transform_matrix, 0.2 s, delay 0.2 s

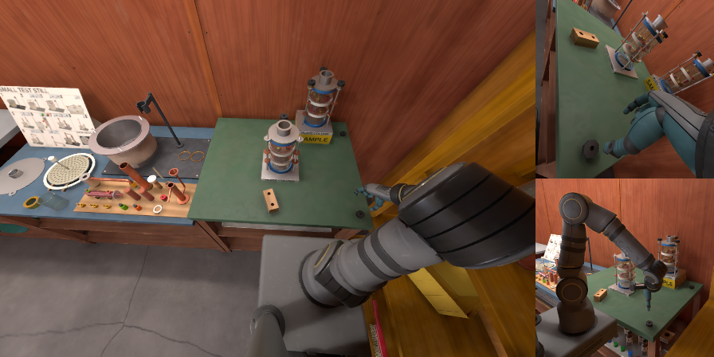R 301 -158 99, 1 1 -100, 78 63 1, 38, tips 13 5 104, 13 74 105, 6 37 62. Base. Camera 9 163 667, 54 3 -84, 6 -100 0
matrix: -0.630 0.777 0.006 0.301 0.777 0.630 0.009 -0.158 0.003 0.010 -1.000 0.099; gripper: 0.038; thumb: 0.013 0.005 0.104; index: 0.013 0.074 0.105; middle: 0.006 0.037 0.062
base: 0.000 0.000 0.000

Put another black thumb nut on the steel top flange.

matrix: -0.640 0.769 0.002 0.285 0.769 0.640 -0.002 -0.176 -0.003 0.000 -1.000 0.072
